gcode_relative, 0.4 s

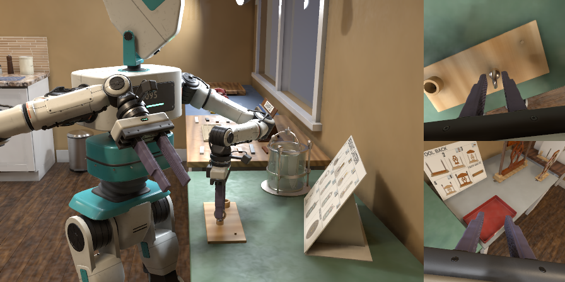R 562 -292 342, 76 -5 -64, -7 -100 0, 42. L 315 140 53, -1 1 -100, 53 -85 -1, 30. Base. Camera 1220 -905 682, -65 71 -27, 74 67 1

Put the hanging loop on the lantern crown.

T2 G91 G1 X-0.5 Y-0.1 Z-5.2
